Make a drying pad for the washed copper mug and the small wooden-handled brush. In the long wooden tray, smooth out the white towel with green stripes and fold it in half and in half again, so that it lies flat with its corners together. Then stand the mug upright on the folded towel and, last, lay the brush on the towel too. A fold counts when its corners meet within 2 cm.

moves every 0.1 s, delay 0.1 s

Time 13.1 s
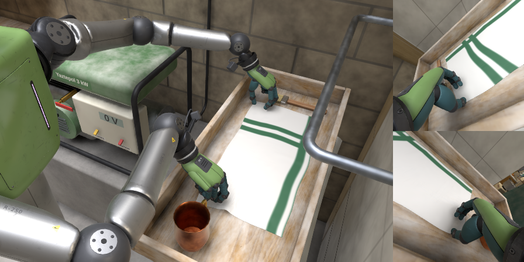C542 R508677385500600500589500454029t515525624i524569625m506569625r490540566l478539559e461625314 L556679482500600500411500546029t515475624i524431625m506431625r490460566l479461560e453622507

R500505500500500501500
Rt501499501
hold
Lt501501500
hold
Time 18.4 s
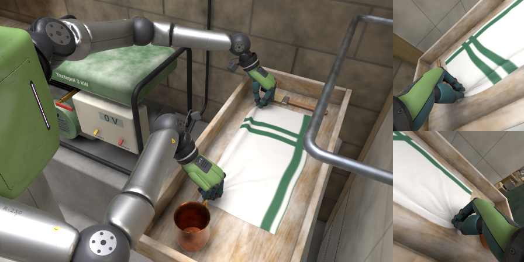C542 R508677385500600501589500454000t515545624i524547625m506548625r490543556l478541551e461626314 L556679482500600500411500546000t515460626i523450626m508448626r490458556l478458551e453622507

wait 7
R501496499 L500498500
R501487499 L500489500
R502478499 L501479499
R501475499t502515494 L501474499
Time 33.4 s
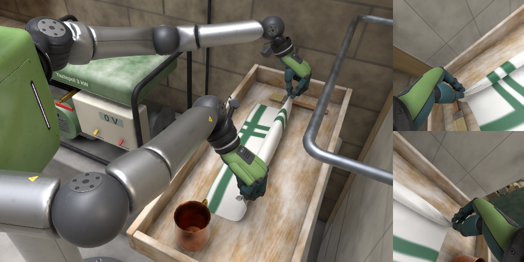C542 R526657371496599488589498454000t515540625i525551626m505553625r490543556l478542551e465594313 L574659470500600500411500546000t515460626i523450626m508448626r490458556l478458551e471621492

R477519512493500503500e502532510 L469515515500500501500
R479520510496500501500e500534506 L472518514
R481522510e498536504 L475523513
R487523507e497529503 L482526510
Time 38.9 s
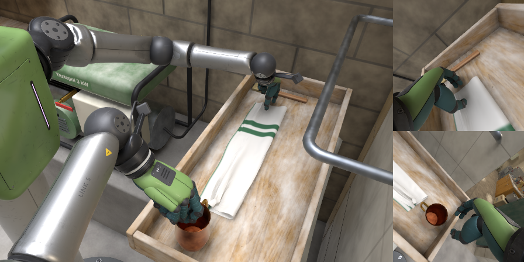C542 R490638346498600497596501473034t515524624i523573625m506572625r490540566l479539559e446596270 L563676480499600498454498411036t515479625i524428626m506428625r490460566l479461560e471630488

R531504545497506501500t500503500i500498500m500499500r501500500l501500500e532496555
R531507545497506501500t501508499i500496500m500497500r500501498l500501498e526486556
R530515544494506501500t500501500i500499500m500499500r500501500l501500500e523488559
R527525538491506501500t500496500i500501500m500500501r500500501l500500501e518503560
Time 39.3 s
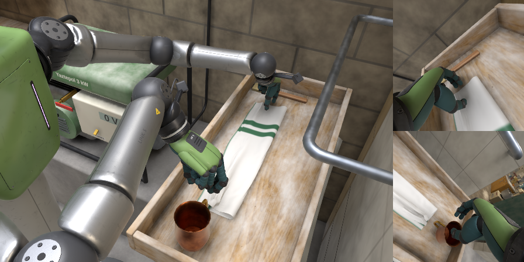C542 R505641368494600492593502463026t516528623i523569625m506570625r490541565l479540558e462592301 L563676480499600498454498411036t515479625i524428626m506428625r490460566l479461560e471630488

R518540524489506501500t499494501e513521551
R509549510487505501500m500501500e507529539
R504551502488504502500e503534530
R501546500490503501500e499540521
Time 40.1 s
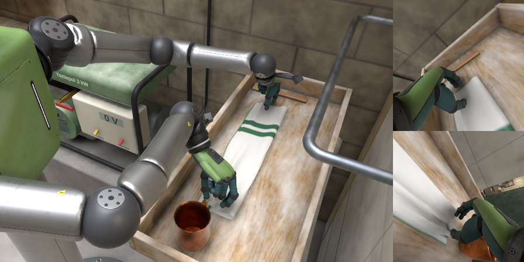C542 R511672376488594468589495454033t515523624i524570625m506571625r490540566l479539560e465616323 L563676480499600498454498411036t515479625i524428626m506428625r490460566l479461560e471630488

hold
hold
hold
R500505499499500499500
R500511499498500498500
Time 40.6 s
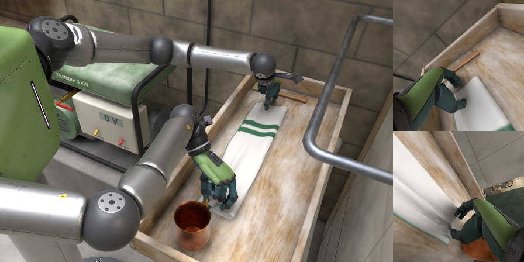C542 R512673375489594467589494454033t515523624i524570625m506571625r490540566l479539560e464616323 L563676480499600498454498411036t515479625i524428626m506428625r490460566l479461560e471630488

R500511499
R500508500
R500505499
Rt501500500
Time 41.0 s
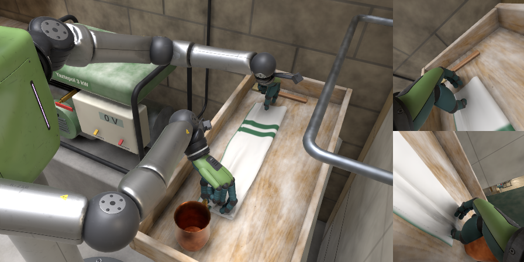C542 R512676375490594466589493454032t513523624i523571625m506571625r490540566l479539560e464618324 L563676480499600498454498411036t515479625i524428626m506428625r490460566l479461560e471630488

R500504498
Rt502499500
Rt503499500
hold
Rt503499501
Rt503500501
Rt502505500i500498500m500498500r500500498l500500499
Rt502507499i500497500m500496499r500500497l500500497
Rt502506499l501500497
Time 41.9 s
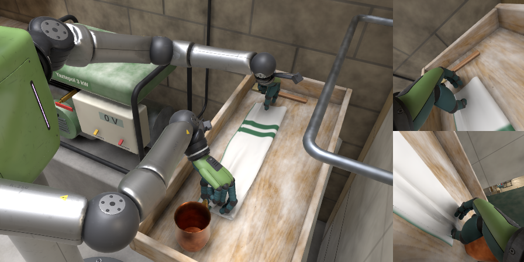C542 R512677375490594466589493454028t514526624i523569625m506569625r490540565l479539558e464618324 L563676480499600498454498411036t515479625i524428626m506428625r490460566l479461560e471630488

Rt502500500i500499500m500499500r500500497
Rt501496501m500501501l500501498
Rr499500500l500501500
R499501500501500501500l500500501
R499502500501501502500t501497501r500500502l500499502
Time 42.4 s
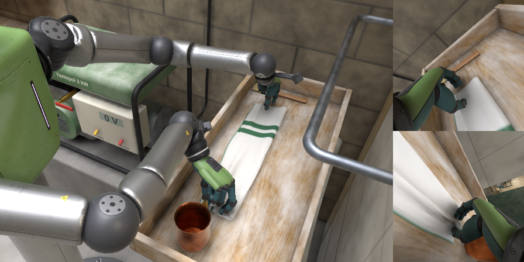C542 R512677375490594466589493454026t514527624i523568625m506568625r490540562l479540556e464618323 L563676480499600498454498411036t515479625i524428626m506428625r490460566l479461560e471630488

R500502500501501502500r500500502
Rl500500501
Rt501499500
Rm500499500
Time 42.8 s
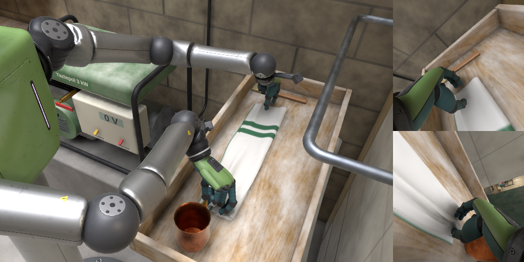C542 R512677375488594467588495453027t514526624i523568625m506568625r490540565l478539558e464618323 L563676480499600498454498411036t515479625i524428626m506428625r490460566l479461560e471630488

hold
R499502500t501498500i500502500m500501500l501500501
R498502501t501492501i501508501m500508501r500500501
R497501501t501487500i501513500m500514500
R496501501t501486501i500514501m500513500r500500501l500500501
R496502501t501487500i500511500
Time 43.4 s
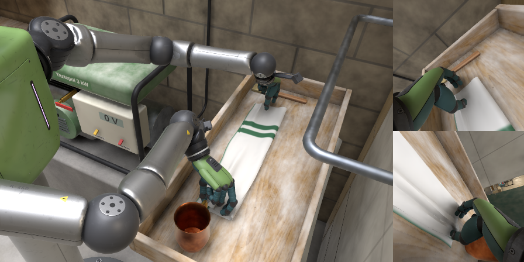C542 R511677375488594468588495453048t514517624i524579625m506580626r490540566l479539559e464619323 L563676480499600498454498411036t515479625i524428626m506428625r490460566l479461560e471630488

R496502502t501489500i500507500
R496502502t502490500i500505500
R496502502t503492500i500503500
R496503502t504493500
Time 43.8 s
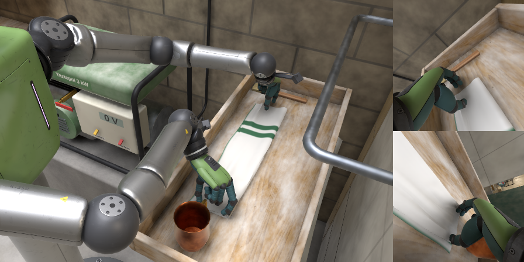C542 R510676376488594468588495453059t513510624i523586626m506583625r490540566l479539560e464619324 L563676480499600498454498411036t515479625i524428626m506428625r490460566l479461560e471630488

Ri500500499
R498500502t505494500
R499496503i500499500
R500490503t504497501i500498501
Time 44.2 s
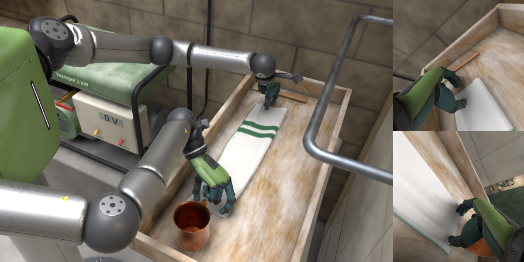C542 R509676377488594468588495453064t516505624i523586625m506583625r490540566l479539560e464619324 L563676480499600498454498411036t515479625i524428626m506428625r490460566l479461560e471630488

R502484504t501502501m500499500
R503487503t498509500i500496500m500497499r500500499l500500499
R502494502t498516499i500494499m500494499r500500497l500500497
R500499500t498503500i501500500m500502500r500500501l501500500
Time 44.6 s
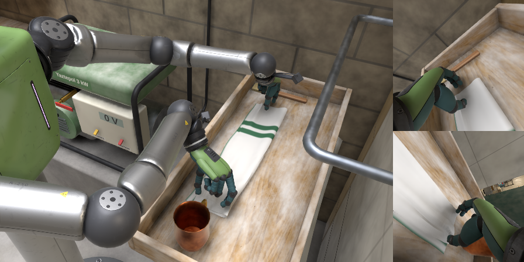C542 R510671378488594468588495453053t516513624i523581625m506580625r490540565l478539559e464616325 L563676480499600498454498411036t515479625i524428626m506428625r490460566l479461560e471630488

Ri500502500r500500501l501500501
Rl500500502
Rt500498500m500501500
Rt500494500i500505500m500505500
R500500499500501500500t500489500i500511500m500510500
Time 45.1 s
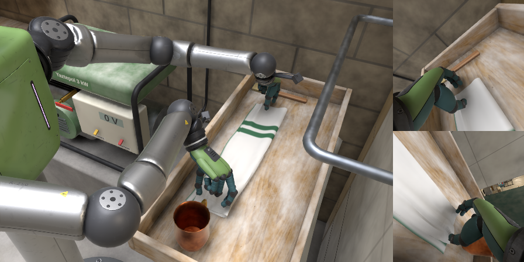C542 R510671378488594468588495453058t515511625i523583625m507583625r490540566l478539560e464616325 L563676480499600498454498411036t515479625i524428626m506428625r490460566l479461560e471630488

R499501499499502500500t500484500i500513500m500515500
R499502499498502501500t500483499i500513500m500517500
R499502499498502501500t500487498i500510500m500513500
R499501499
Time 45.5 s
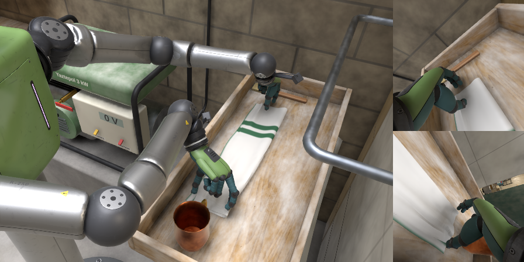C542 R509671377486593466587495451094t515492624i524600626m507601626r490540566l478539560e464617326 L563676480499600498454498411036t515479625i524428626m506428625r490460566l479461560e471630488

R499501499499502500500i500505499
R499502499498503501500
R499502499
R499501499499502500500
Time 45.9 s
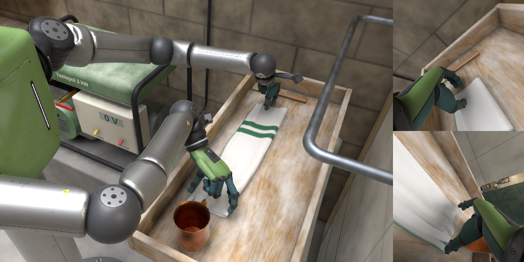C542 R509672377484592465585495448096t515488623i524605625m507606625r490540566l478539560e464617328 L563676480499600498454498411036t515479625i524428626m506428625r490460566l479461560e471630488

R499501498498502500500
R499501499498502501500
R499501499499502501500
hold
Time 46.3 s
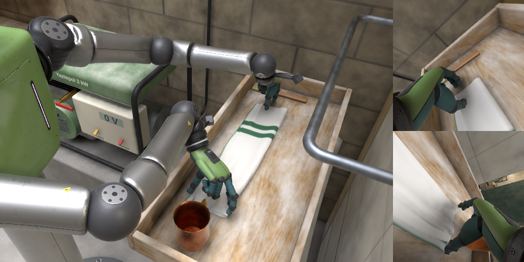C542 R508673376483591463584494446096t515488623i524605625m507606625r490540566l478539560e464618329 L563676480499600498454498411036t515479625i524428626m506428625r490460566l479461560e471630488

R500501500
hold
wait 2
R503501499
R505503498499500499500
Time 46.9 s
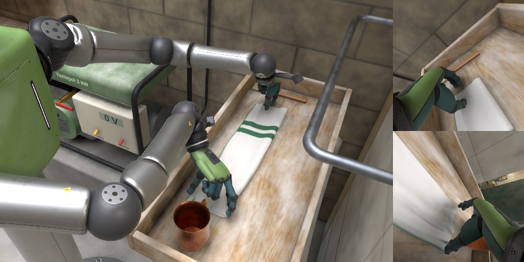C542 R508673376482591463584494445096t515488623i524605625m507606625r490540566l478539560e464618329 L563676480499600498454498411036t515479625i524428626m506428625r490460566l479461560e471630488

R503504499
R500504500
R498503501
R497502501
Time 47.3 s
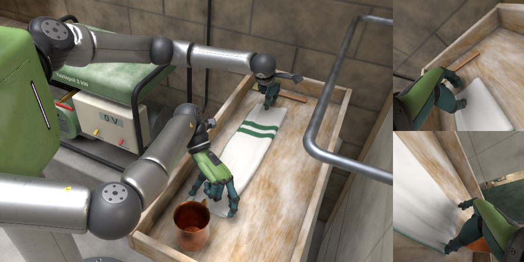C542 R509675376483591462584493445096t515488623i524605625m507606625r490540566l478539560e464619329 L563676480499600498454498411036t515479625i524428626m506428625r490460566l479461560e471630488

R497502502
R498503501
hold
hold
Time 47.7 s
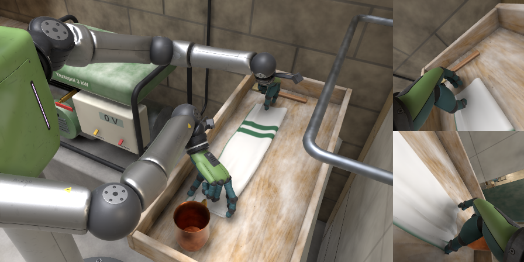C542 R508676376483591462584493446096t515488623i524605625m507606625r490540566l478539560e464619330 L563676480499600498454498411036t515479625i524428626m506428625r490460566l479461560e471630488

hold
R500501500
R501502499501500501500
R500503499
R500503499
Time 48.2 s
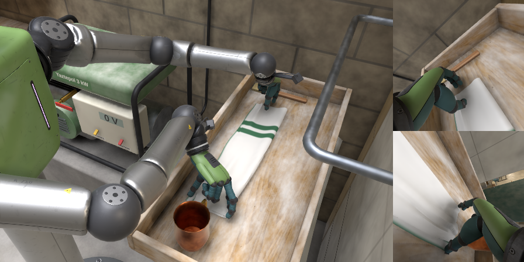C542 R508676376482591463584494445096t515488623i524605625m507606625r490540566l478539560e464620329 L563676480499600498454498411036t515479625i524428626m506428625r490460566l479461560e471630488

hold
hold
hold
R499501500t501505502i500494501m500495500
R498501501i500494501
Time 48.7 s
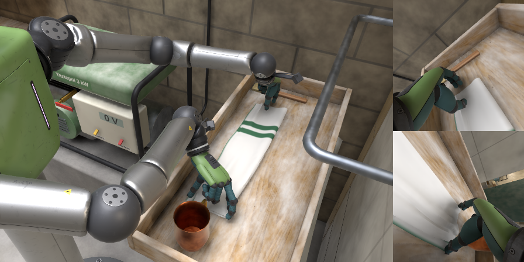C542 R508677376482591463584494445096t514488623i524603625m507605625r490540566l478539560e464620329 L563676480499600498454498411036t515479625i524428626m506428625r490460566l479461560e471630488

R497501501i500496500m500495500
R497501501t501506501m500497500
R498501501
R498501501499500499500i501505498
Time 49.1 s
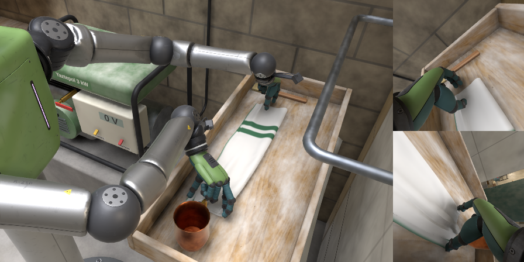C542 R507676377482591463584495445089t514493624i523595627m507600625r490540566l478539560e464620329 L563676480499600498454498411036t515479625i524428626m506428625r490460566l479461560e471630488

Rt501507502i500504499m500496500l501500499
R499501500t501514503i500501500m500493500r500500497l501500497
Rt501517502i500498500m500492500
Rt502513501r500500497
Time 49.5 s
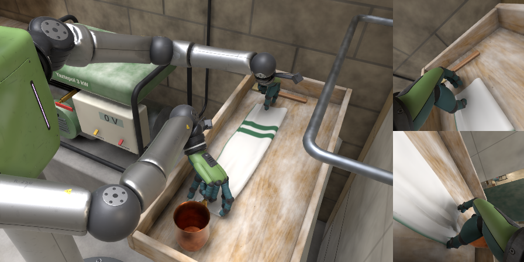C542 R507676377482591463584494445077t512502626i523596627m506593625r490540564l479539557e464620330 L563676480499600498454498411036t515479625i524428626m506428625r490460566l479461560e471630488

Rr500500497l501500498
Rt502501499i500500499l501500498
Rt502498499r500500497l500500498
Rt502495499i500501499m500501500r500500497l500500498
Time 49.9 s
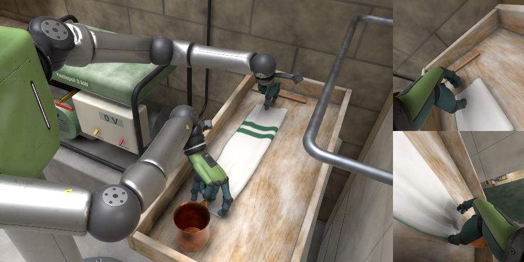C542 R507677377483591463584494445069t514508625i523594627m506591625r490540561l479539555e463620329 L563676480499600498454498411036t515479625i524428626m506428625r490460566l479461560e471630488

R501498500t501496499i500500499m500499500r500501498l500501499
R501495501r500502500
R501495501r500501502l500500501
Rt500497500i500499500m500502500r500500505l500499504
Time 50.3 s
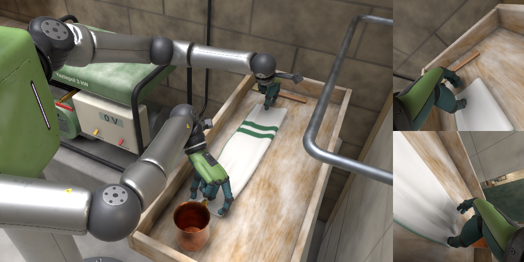C542 R507675377483591463584493445073t515504624i523594626m506590625r490541560l479540554e464620330 L563676480499600498454498411036t515479625i524428626m506428625r490460566l479461560e471630488

Rt500492500i500504500m500508500l500499504
Rt500491500i500505500m500509500r500499505l500499504
Rm500506500r500500502l500500502
Rr500500502
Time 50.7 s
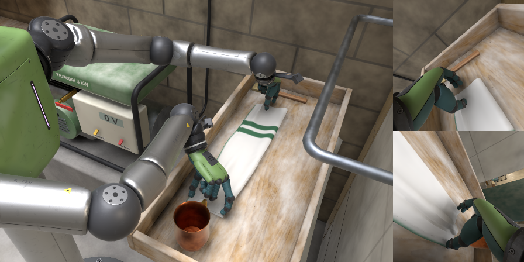C542 R507675377483591463584493445089t514495624i523599626m507599625r490540565l478539559e464620330 L563676480499600498454498411036t515479625i524428626m506428625r490460566l479461560e471630488

R500499500
R502491499500497500500
R505482497500495500500
R509482493500496500500
R514489488
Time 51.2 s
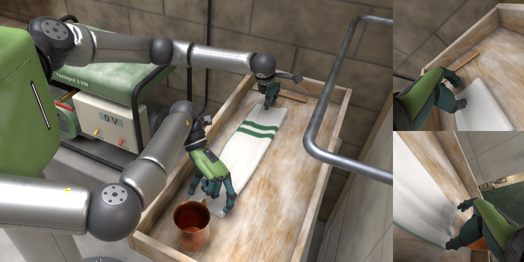C542 R508671376484591462586493449089t515494624i523599626m507599625r490540566l478539559e464617328 L563676480499600498454498411036t515479625i524428626m506428625r490460566l479461560e471630488

R514499488
R510507490
R505513495
R502516498
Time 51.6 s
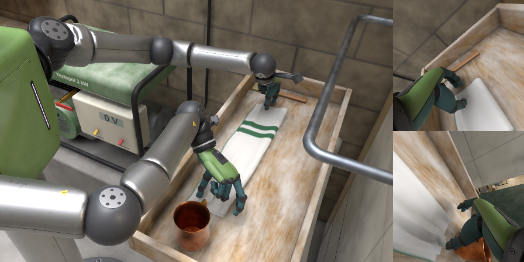C542 R514671372485591462586493450089t515494624i523599626m507599625r490540566l478539559e464617325 L563676480499600498454498411036t515479625i524428626m506428625r490460566l479461560e471630488

R499514500
R498510501
R498505501
R498501501
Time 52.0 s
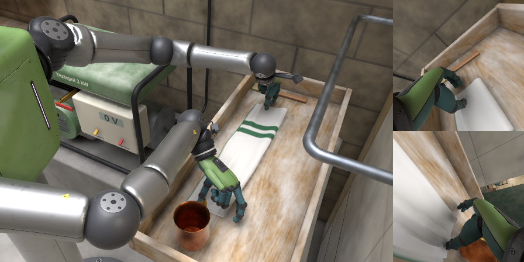C542 R514676372485591462586493450089t514494624i523599626m507599625r490540566l478539559e464619326 L563676480499600498454498411036t515479625i524428626m506428625r490460566l479461560e471630488

R498496502t501500500
R498490503e502492501
R500481508
R502473512
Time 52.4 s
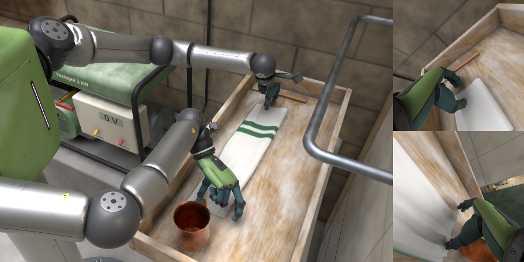C542 R513673373485591462586493450089t515495624i523599626m507599625r490540566l478539559e465616326 L563676480499600498454498411036t515479625i524428626m506428625r490460566l479461560e471630488

R501480510
hold
hold
hold
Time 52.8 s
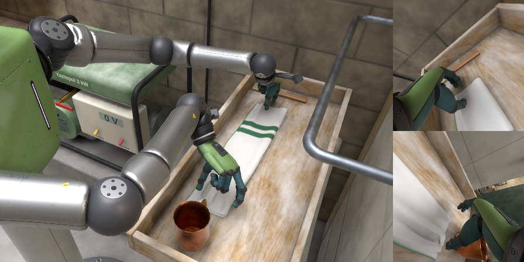C542 R513666376485591462586493450089t515495624i523599626m507599625r490540566l478539559e465614328 L563676480499600498454498411036t515479625i524428626m506428625r490460566l479461560e471630488

hold
L499504498
L498509496
L498511497
L499508499
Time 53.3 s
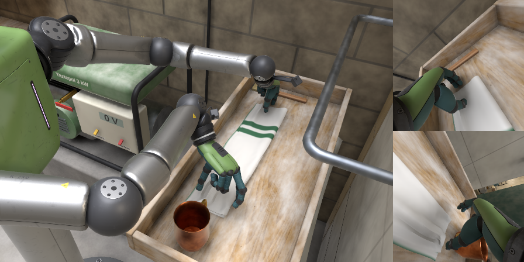C542 R513666376485591462586493450089t515495624i523599626m507599625r490540566l478539559e465614328 L563678479500600498454498411036t515479625i524428626m506428625r490460566l479461560e470631488

L499507500
L500504500
hold
hold
Li499500499m500499500
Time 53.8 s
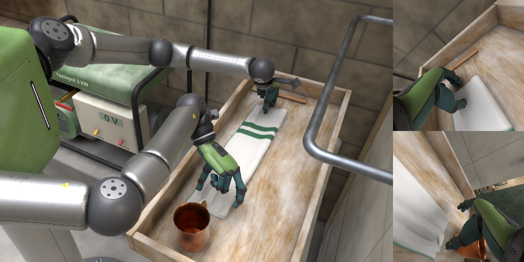C542 R513666376485591462586493450089t515495624i523599626m507599625r490540566l478539559e465614328 L562679479500600498454498411036t515479624i523428625m506428625r490460566l479461560e470631487

L500503500
L500504500
hold
Lt501500500i501500501
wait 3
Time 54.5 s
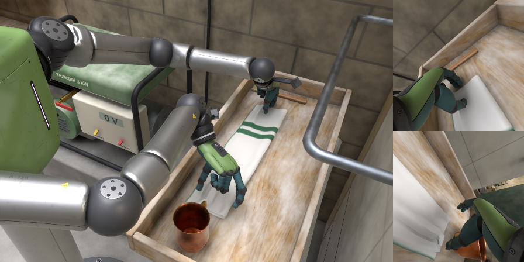C542 R513666376485591462586493450089t515495624i523599626m507599625r490540566l478539559e465614328 L562679479500600498454498411036t515479624i524428625m506428625r490460566l479461560e470631487

Li500499500
hold
L499504500
hold
Lm500500501
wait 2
L500504500t500501500
Lt501500500i500501500
Lt500495500i500505500m500505500
Lt500495500
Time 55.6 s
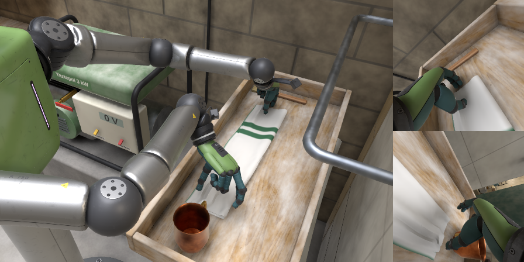C542 R513666376485591462586493450089t515495624i523599626m507599625r490540566l478539559e465614328 L563679479500600498454498411035t515478624i524429625m506429625r490460566l479461560e470631487

Lt500495500i500505500m500505500
Lt500495500i500506500m500505500
Lt500495500m500505500
Lt500495500i500506500m500505500
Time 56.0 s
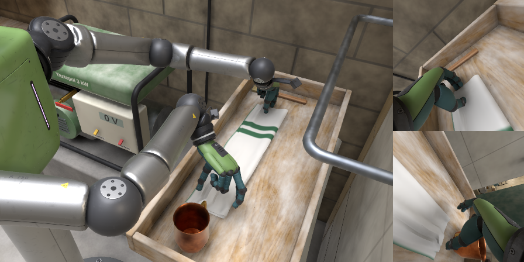C542 R513666376485591462586493450089t515495624i523599626m507599625r490540566l478539559e465614328 L563679479500600498454498411024t515474625i524434626m506436625r490460566l479461560e470631487

Lt500495500i500507500m500505500
Lt500494500i500507500m500505500
Lt500494500i500507500m500505500
L499505499t500494499i500508499m500505500
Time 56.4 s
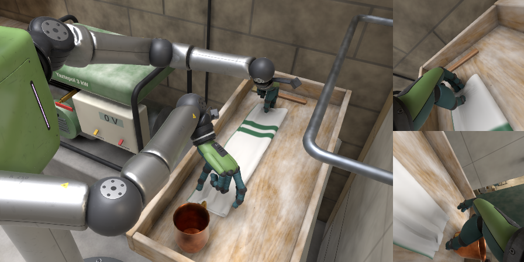C542 R513666376485591462586493450089t515495624i523599626m507599625r490540566l478539559e465614328 L563679479500600498454498411013t515469625i524441626m506442625r490460566l479461560e470631487

Lt500493499i499508499m500505500
Lt500493499i499508499m500505500
Li499506500m500505500
Lt501495500i500506499m500505500
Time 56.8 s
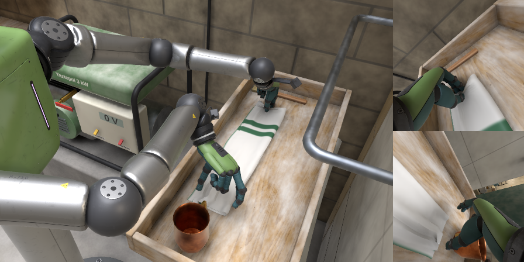C542 R513666376485591462586493450089t515495624i523599626m507599625r490540566l478539559e465614328 L563679479500600498454498411002t514465625i524448626m506447626r490460566l479461560e470631487

L499505501t501499500m500506500
L499505500t501496499m500501499
L499505500t501488497i498506498m500505497r500500499l500500499
Lt502482494i497508497m499507496r500500497l500500497
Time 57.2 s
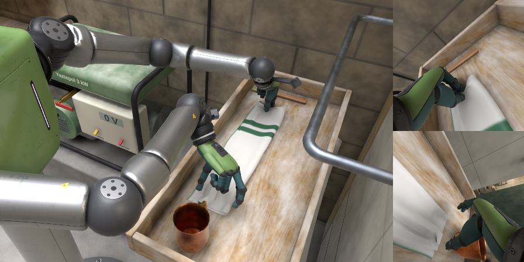C542 R513666376485591462586493450089t515495624i523599626m507599625r490540566l478539559e465614328 L562679479500600498454498411000t515465625i525451625m507449626r490460566l479461559e470631487

Lt502479493i496510496m499509495
Lr500500497
Lm499509495r500500497l501500498
Ll501499498
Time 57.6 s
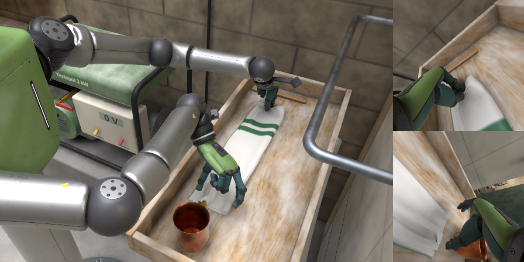C542 R513666376485591462586493450089t515495624i523599626m507599625r490540566l478539559e465614328 L562679479500600498454498411000t514463625i524452625m507449626r490460562l479461556e470631487

Lr500500497l501499498
Lr500500497l500500498
Ll500500498
R501500503502500499500t500506500i500495500m500494500 L499499501r500499497l500500498
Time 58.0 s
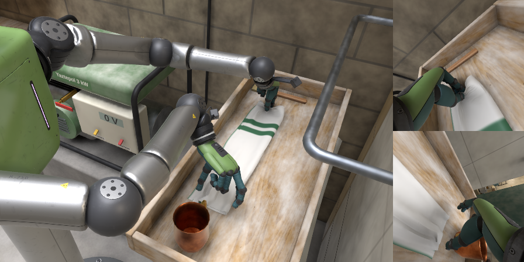C542 R513666376485591462586493450089t515495624i523599626m507599625r490540566l478539559e465614328 L562678479500600498454498411000t514463625i524452625m507449626r491460559l479460554e470631487

R501500507505499498500t500512500i500489500m500489500 L499487501l500499498
R501500512509499497500t500511500i500489500m500488500 L500470500501500500500
R500500515512498496500t500510500i500490500m500489500 L499454498502500499500r499499499l500499499
R500501517514498495500t500502500i500499500m500498500r500500499 L498448498502500499500
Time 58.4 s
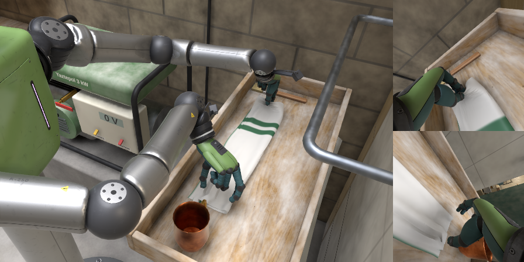C542 R514666381490596473587496451064t515507625i523586626m506586626r490540566l478539559e465616327 L562667479500600499454499411000t514463625i524452625m507450625r490459557l479459552e471628489

R501501518514498495500t500509500i500497500m500496499r500500498l501500499 L497447497503500498500r499498499l500499499
R501501517514498495500t500503500i500497500m500498500r499500500l501500500e499505492 L496450497504500498500
R501501515513498496500t500503500i500498500m500497500 L496455497504500498500
R500501512510498497500t501509499i500494499m500494499r500500498l500500499 L497463497504500499500e505484501
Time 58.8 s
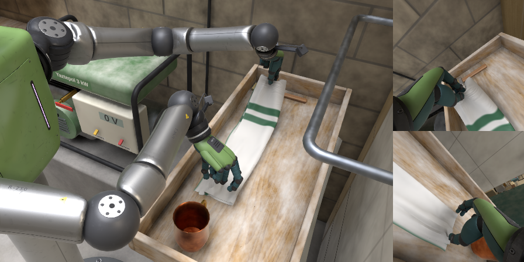C542 R514667389497600493588499453056t515512625i523583626m506582625r490540566l479539559e464618323 L561645478503600504454505411000t514463625i524452625m507450625r490457556l478458551e473621489

R500501510507498497500t500501500i500499500m500499500r500500501l500500501 L498472498503500499500
R500501506505499498500t500498500m500501500r500500501 L499484499
Rl500500501 L499494499
Rm500502500
